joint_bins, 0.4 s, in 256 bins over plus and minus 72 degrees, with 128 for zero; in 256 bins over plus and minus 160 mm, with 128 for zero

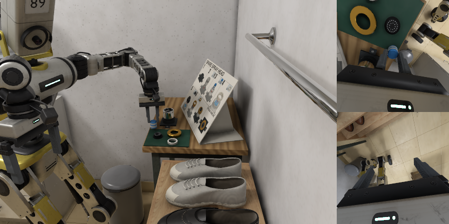R joints 146 74 -125 120 -69 100 -137, 332 -326 1050, 0 0 -100, 0 -100 0, 110. L joints 84 71 -91 122 -95 85 -16, 361 288 881, 0 0 -100, -92 -39 0, 28. Torso joints 373. Base. Camera 783 -708 1378, -30 87 -39, 95 31 -4

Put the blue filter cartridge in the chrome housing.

128 128 128 128 128 128 128 255 138 134 137 119 140 143 113 42 128 128 128 128
